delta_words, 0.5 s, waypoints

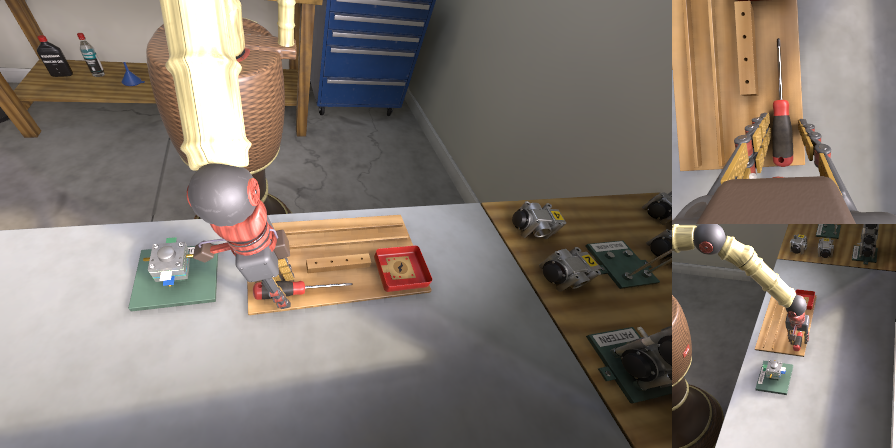R -32 565 285, 25 97 4, 18 -1 -98, 46. Camera 601, 10 77 63, 99 -13 0

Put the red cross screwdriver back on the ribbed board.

R left 2 up 10 near 1 tipaway 0 open 8
